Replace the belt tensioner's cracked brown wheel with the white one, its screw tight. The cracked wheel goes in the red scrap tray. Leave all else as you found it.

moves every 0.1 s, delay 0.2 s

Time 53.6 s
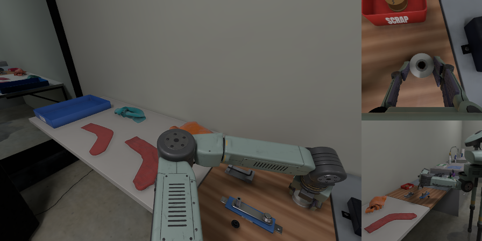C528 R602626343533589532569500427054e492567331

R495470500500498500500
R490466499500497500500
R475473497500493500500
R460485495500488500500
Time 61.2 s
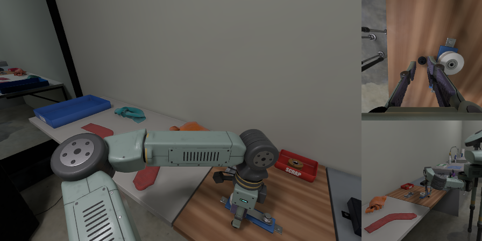C528 R537619322500600500543500591027e447559312

R500513500
R500509501
R500506500
R500504500
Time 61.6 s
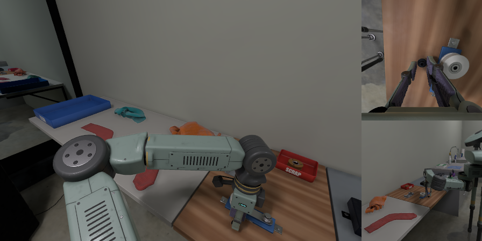C528 R537623322500600500543500591024e447561313

hold
hold
R500500500500500500476
hold
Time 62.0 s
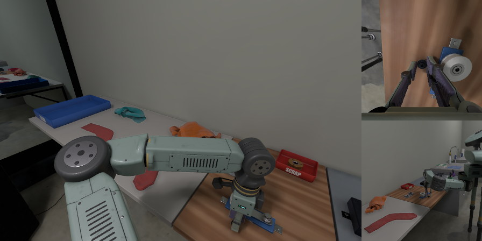C528 R537625322500600500543500591024e447561313

hold
hold
hold
hold
